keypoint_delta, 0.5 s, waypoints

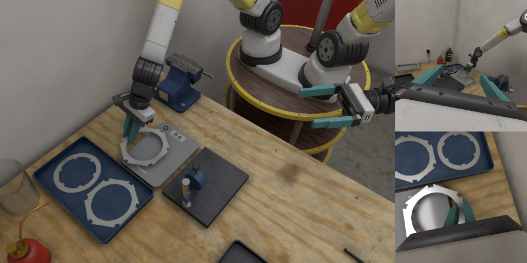R -229 833 652, -34 93 -16, -75 -16 65, 16. L 301 616 579, -100 7 -7, -6 7 100, 110. Camera 873, 0 78 63, 100 0 0

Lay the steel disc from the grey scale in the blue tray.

R463464427489498510512503490 L500500500500500500500500500
